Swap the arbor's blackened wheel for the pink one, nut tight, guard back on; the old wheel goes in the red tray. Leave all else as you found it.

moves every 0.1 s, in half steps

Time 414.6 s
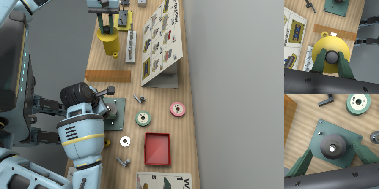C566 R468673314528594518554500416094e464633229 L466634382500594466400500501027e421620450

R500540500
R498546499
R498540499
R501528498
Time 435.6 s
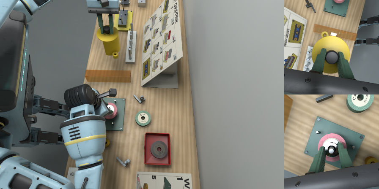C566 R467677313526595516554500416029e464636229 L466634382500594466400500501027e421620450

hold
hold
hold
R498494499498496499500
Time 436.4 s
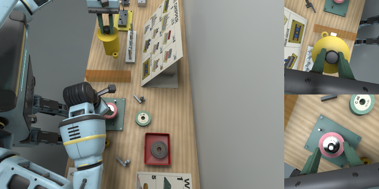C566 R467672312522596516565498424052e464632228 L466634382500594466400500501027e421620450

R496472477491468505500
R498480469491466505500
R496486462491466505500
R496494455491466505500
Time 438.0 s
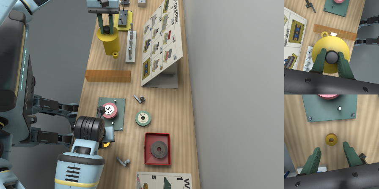C566 R465680279500600501599500512052e447631204 L466634382500594466400500501027e421619450

hold
hold
hold
R499518502
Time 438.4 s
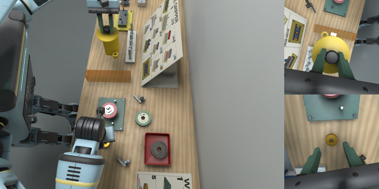C566 R465681279500600500599500514052e447632204 L466634382500594466400500501027e421619450

R499538502
R499550502
R500550500
R500540500
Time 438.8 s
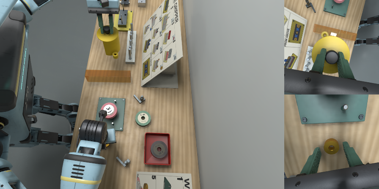C566 R465691279500600500599500514052e447636204 L466634382500594466400500501027e421620450

R500528500
R498514499
R498504499
R500500500
hold
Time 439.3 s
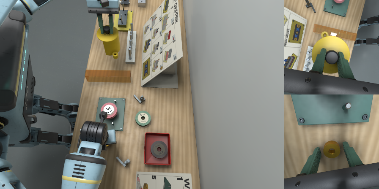C566 R465694279500600500599500514052e446638204 L466634382500594466400500501027e421619450

R500500500500502500460
R500500500500502500460
R500500500500500500460
R500500500500498500465
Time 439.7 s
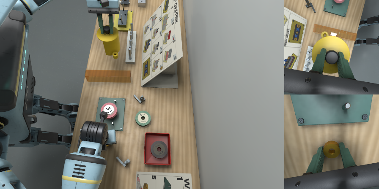C566 R465694279500600500599500513035e446638204 L466634382500594466400500501027e421619450

R500498500
R500484500500492500500
R500468500500484500500
R500450500500476500500
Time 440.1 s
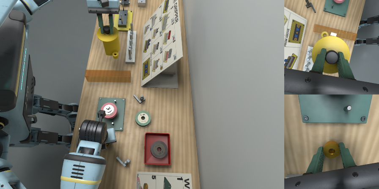C566 R465689279500600500598500522035e446636204 L466634382500594466400500501027e421620450

R500438500500468500500
R499434502500464500500
R500436504500464500500e510468506
R500440511499464502500e516470513
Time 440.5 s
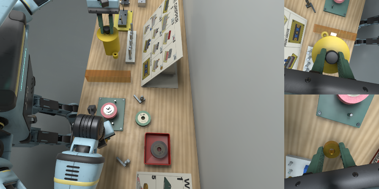C566 R465675280500600500588499547035e448630204 L466634382500594466400500501027e421620450

R501448518499464502500e522478520
R503458529500464500500e528484531
R504468538498466499500e534488538
R507476548500464500500e538490545
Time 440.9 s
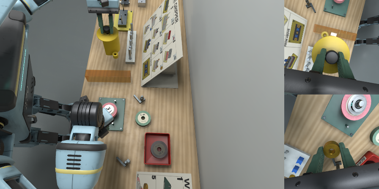C566 R465666287500600500572500569035e454626211 L466634382500594466400500501027e421619450

R505484556500464500500e540494551
R505488562500464500500
R505494567500464500500
R506498571500464500500
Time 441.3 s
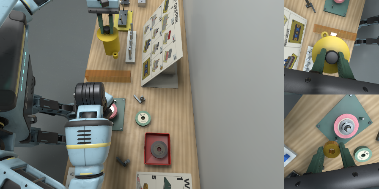C566 R466664301500600499550501587035e463625224 L466634382500594466400500501027e421620450

R506500571500466500500e532486565
R505506558502466501500e521476549
R502514542503468499500e513488533
R502516522501476498500
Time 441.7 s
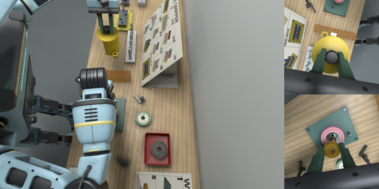C566 R467667313500600500527500596035e468623236 L466634382500594466400500501027e421620450

R501512507500484500500
R501506503
R500502500500498500500
hold
hold
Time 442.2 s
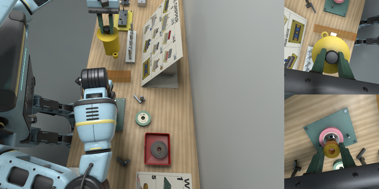C566 R467668313500600500521500598035e468624237 L466634382500594466400500501027e421620450

R498508499
R498518499
R498520499
R500516500
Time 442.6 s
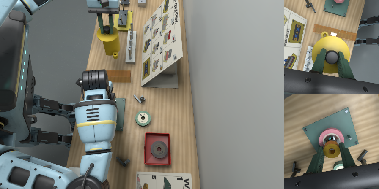C566 R467671313500600500522500598035e468625237 L466634382500594466400500501027e421620450

R500514500
R500512500
R500506500
hold
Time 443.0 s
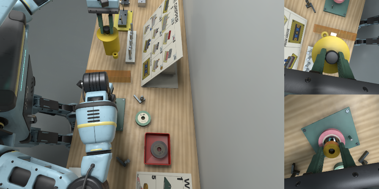C566 R467673313500600500522500598035e468627237 L466634382500594466400500501027e421620450

hold
R500504500500546500500
R500504500500592500500
R500504500500606500500
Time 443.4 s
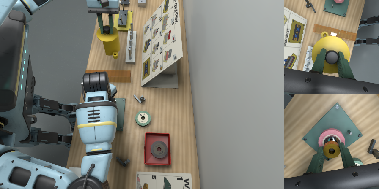C566 R467673313500600500561500579035e468627237 L466634382500594466400500501027e421620450

R500504500501608498500e500498500
R500504500501610498500
R500504500501610498500
R500504500500610500500
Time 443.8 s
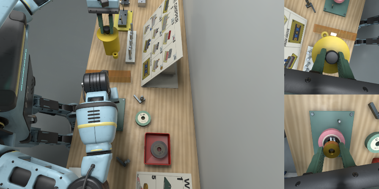C566 R467673313500600500600500509035e468627236 L466634382500594466400500501027e421620450

R500504500500610500500e500498500
R498504499498608499500
R498504499498610499500
R498504499498610499500
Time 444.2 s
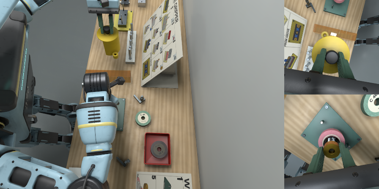C566 R467673313500600500574501433035e468627236 L466634382500594466400500501027e421620450

R498504499498608499500
R498504499498610499500e500496500
R497504501498610499500
R497504501498610499500
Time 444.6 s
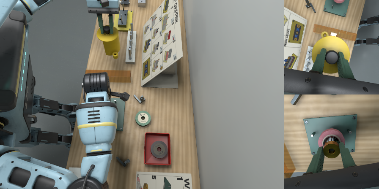C566 R467673313500600501500501400035e468626236 L466634382500594466400500501027e421620450

R497504501498610499500
R497502501498610499500
R497502501500608500500e500496504
R497502501500608500500
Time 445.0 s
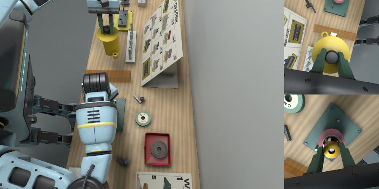C566 R467673313500600500426500432035e468626236 L466634382500594466400500501027e421620450

R497502501500602500500
R497502501500562500500
R499502502500522500500
hold
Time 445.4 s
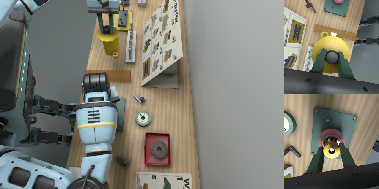C566 R467673313500600500406500465035e468626236 L466634382500594466400500501027e421620450

hold
R500500500
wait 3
R499502502500454500510
R499502502500408500509
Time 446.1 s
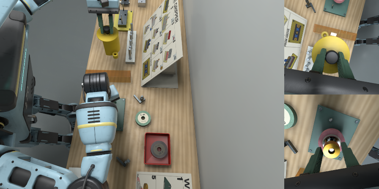C566 R467674313500600500417500444045e468627236 L466634382500594466400500501027e421620450

R499502502500394500500
R500500500500392500500
R498500499500392500500e500496500
R498500499499392502500
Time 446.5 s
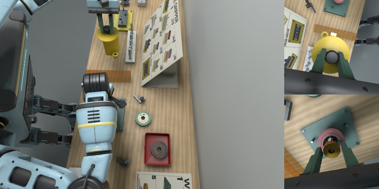C566 R467674313500600500485500401044e468627236 L466634382500594466400500501027e421620450

R500500500499392502500
R500500500500392500500
R500500500502392501500
R501500498502392501500e499496497
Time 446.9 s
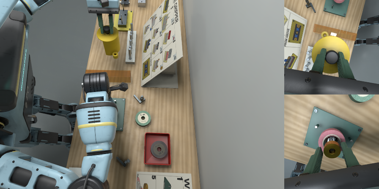C566 R467674313500600500563500422044e468628237 L466634382500594466400500501027e421620450

R501500498500394500500
R500498500500392500500
R499498502500392500500
R500500500500392500500
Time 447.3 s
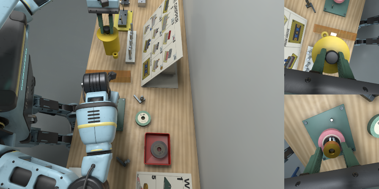C566 R467674313500600500600500493044e468627236 L466634382500594466400500501027e421620450

R500500500499390502500e500496500
R500500500499392502500
R500500500502394501500
R501502498502392501500
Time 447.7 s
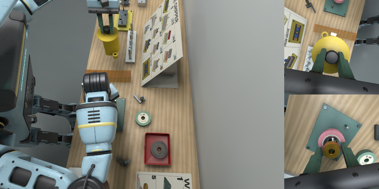C566 R467674313500600500573500569044e468627236 L466634382500594466400500501027e421620450

R501500498500392500500
R500500500500392500500e500494504
R499500502499392502500
R500498500499392502500
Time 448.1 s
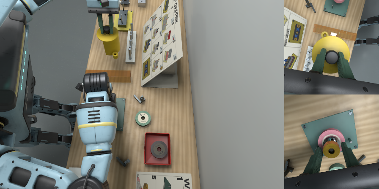C566 R467674313500600500499500600044e468627236 L466634382500594466400500501027e421620450

R500500500500392500500
R501500498500392500500
R498500499500392500500e500496500
R500500500500392500500
